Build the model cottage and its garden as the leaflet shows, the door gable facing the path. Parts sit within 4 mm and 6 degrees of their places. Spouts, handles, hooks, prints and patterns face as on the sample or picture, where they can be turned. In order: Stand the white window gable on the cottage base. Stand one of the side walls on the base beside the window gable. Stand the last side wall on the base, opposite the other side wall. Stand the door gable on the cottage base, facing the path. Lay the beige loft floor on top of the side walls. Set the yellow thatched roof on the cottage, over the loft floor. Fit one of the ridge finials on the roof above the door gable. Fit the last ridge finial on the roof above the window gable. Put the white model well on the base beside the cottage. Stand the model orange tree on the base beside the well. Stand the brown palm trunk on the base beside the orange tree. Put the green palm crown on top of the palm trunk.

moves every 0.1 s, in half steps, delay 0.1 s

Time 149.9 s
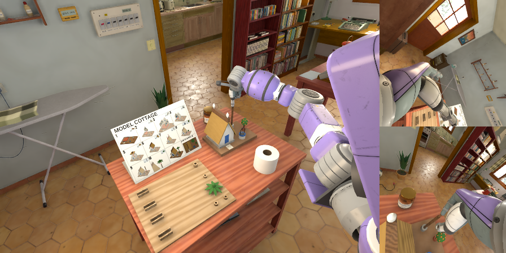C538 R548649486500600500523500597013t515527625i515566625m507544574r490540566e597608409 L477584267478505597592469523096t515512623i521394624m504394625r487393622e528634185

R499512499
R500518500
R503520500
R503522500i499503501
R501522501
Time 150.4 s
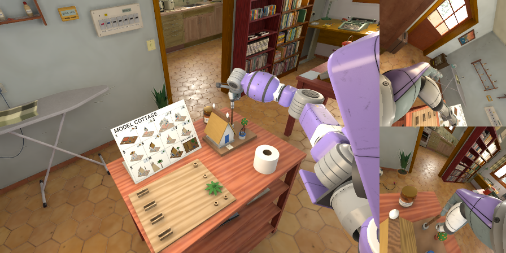C538 R548651485500600500523500597012t515527625i516564625m507544574r490540566e598608409 L477584267478505597592469523096t515512623i521394624m504394625r487393622e528634185

R501522501i499504501
R501522501i499504501
hold
Ri499504501
hold
Ri499505502
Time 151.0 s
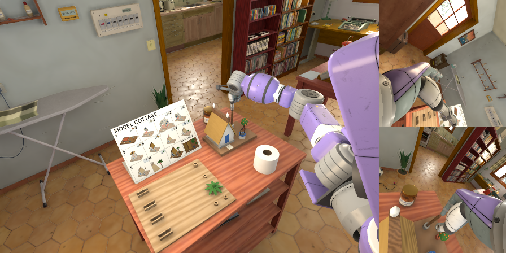C538 R548654485500600500522500597012t515527625i515565625m507544575r490540566e598608409 L477584267478505597592469523096t515512623i521394624m504394625r487393622e528634185

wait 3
Ri500503500
hold
R503516500
R503518500
hold
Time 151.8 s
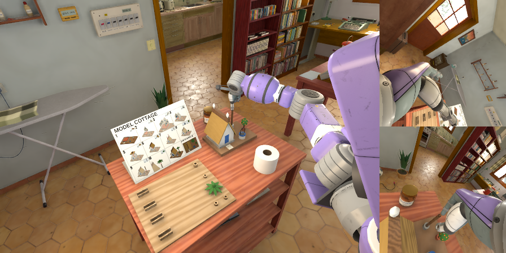C538 R548654485500600501523499597013t515527625i515567625m507544575r490540566e598608409 L477584267478505597592469523096t515512623i521394624m504394625r487393622e528634185

R503518500
Ri500502501
hold
hold
R504520501
R504522501
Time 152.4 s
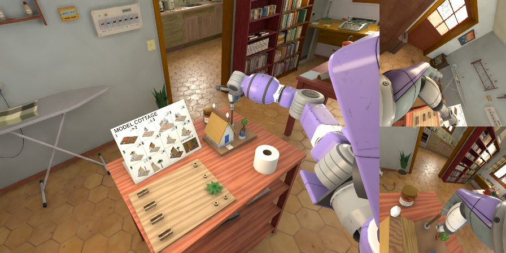C538 R548654485500600501522499597013t515527625i515566625m507544575r490540566e598608409 L477584267478505597592469523096t515512623i521394624m504394625r487393622e528634185

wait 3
Ri499504501
hold
hold
R506504500
R506488500i500505501
R501476501
R500468500i500499500
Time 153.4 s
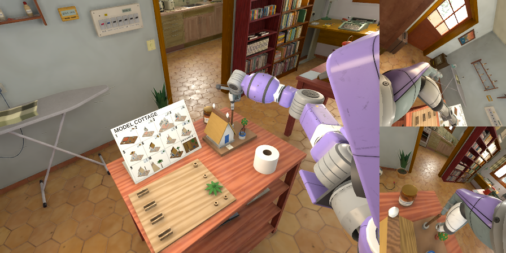C538 R548653485500600500523500597014t515527625i515569626m507544575r490540566e598608409 L477584267478505597592469523096t515512623i521394624m504394625r487393622e528634185

R499478499500500500500i500497500
Ri500497499
hold
hold
hold
Rt500496501i500506502m499500504
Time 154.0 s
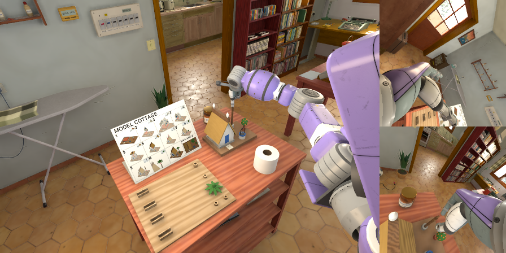C538 R548649485500600500523500597013t515527625i515567625m507544575r490540566e597608409 L477584267478505597592469523096t515512623i521394624m504394625r487393622e528634185

Rt500484502i501516503m499503521
Rt500471500i504527501m498523541
Rt500468498i506529498m499553544
Rt500476496i506522496m499556527
Rt500487497i505512497m502537508
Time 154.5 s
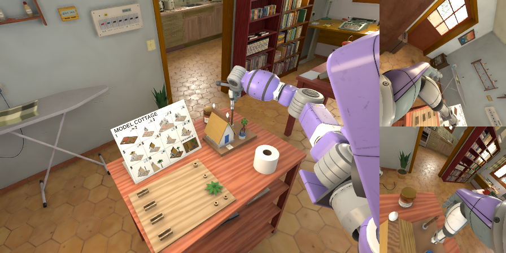C538 R548649485500600500523500597079t515496625i520599626m504579624r490540566e597608409 L477584267478505597592469523096t515512623i521394624m504394625r487393622e528634185

Rm502517500
Rm502506499
hold
R501498499t500507502i500497501m500498500
R501480499500494500500t500513502i500491501m500492500
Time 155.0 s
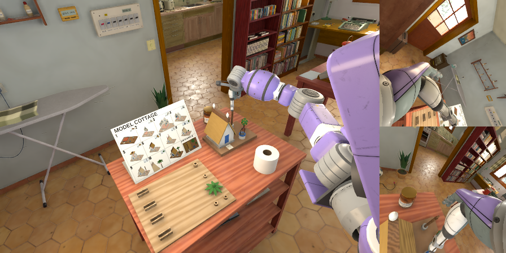C538 R548649485500600500523500597096t515488623i523604625m507606625r490540566e597608409 L477584267478505597592469523096t515512623i521394624m504394625r487393622e528634185

R497458497501484501500t500515501i500489500m500488500
R487436490501474501500t500511500i500491499m500488500e506506497
R480428480500466500500t500509499i500491499m500488500
R465438467500460500500t500511500i500488500m500488500
R452464454501460501500t500513500i500487500m500488500
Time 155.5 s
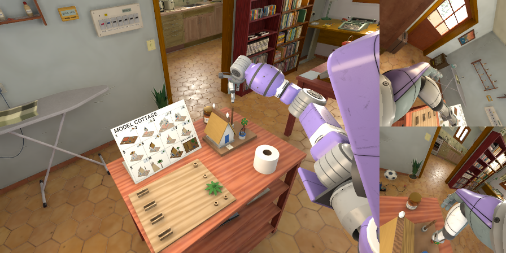C538 R545635483500600500503500600067t515507624i523588625m506589625r490540566e599608409 L477584267478505597592469523096t515512623i521394624m504394625r487393622e528634185

R438494440501460501500t500510500i500489500m500488500
R430518429501462501500t500502500i500499500m500499500
R429532416500464500500t501506499i500497500m500497499r500500498
R439538409500468500500t500502500m500497500r500500501e517514494
R450538401499468501500i500498500m500497500r500500501e520516495
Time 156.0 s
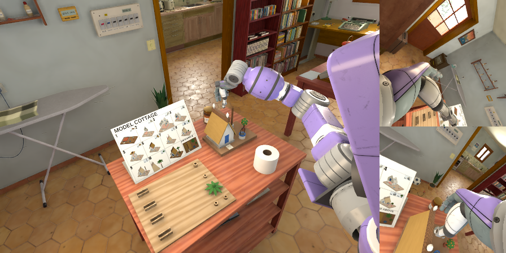C538 R529637465499600502469498595043t515519624i523577625m506578625r490540565e602609408 L477584267478505597592469523096t515512623i521394624m504394625r487393622e528634185

R460534399499468501500i500499500e521518493
R470532398499464501500t500502500i500499500m500499500
R475528398500462503500t500499500
R481530398499460501500t500499500
R484528390500460500500t500499500e527514490
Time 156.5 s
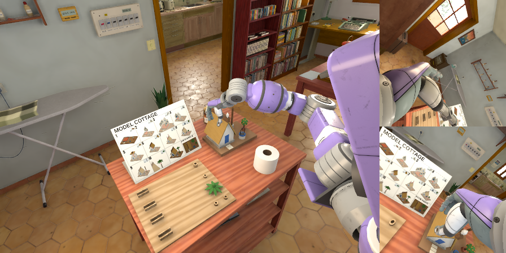C538 R520645440498600502442497581040t515520624i523575625m506575625r490540566e607613407 L477584267478505597592469523096t515512623i521394624m504394625r487393622e528634185

R487528384500460500500e520514492
R488528383499462501500e516510493
R492534387499462501500e513510493
R492536390499460501500
R494548400500458500500
